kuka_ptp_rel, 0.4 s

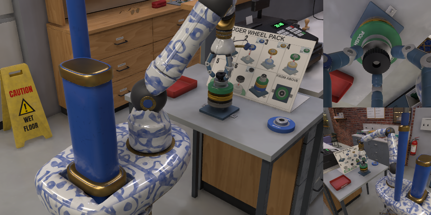R joints 49 33 70 103 -34 69 -152, 490 18 165, 0 -1 -100, -100 -6 0, 48, tips 0 -32 146, 27 16 146, -28 16 147. Torso joints 571. Base. Camera -687 -736 726, 66 60 -45, 67 -74 -2

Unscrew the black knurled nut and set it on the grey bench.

PTP_REL {A1 -1.51, A2 -1.87, A3 -2.98, A4 -0.06, A5 2.39, A6 -1.09, A7 10.05}
GRIP(50.5)
SET_thumb({thumb_x 0.0, thumb_y -1.7, thumb_z 0.1})
